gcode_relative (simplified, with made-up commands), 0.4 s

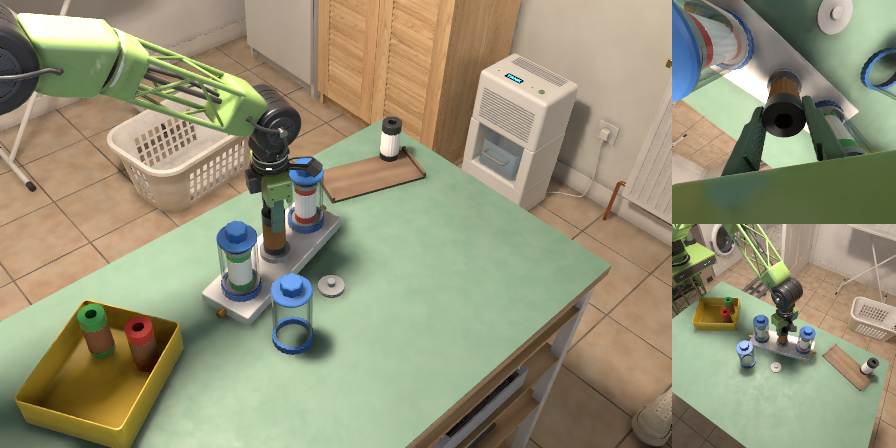R 1005 -45 119, 0 0 -100, -25 -97 0, 45. Base. Camera 520 -896 1054, 43 58 -69, 82 -58 3

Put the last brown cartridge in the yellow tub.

G91 G1 X0.1 Y0.0 Z47.1 A0.0 B0.0 C-0.5 S34.9
